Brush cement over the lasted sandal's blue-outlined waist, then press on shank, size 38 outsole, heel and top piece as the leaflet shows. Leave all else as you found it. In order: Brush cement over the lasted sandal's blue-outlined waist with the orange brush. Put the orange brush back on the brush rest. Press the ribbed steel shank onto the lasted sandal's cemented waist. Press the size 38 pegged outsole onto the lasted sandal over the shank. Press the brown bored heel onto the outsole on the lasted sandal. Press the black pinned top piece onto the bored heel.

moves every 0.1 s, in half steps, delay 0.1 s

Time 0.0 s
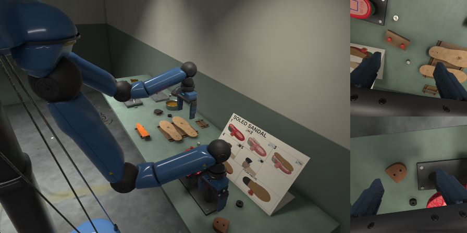C531 R538669382500600500444500583094e462634374 L518637487500600500444500583094e443602473

hold
L499502501501496499500
L494504503504492499500
L488508505508484500500
L484510509513476499500
L481512512514472498500
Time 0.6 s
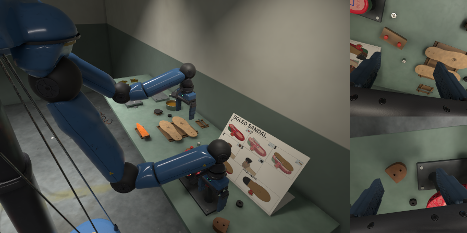C531 R538669382500600500444500583094e462634374 L516639488500600506435496576094e441605472

L478516512514470498500
L477514510516470497500
L475514512514470495500
L474514510514468495500
L473512511514468495500
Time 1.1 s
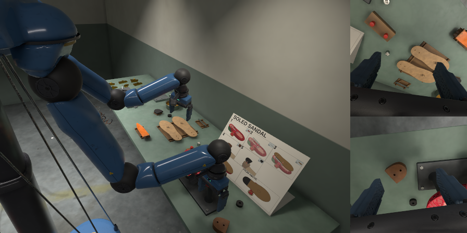C531 R538669382500600500444500583094e462634374 L510643491500598520415490552094e435612469

L473512511514470495500
L471512510516470494500
L470510508515470492500
L468510510515470492500
L468508510516470491500
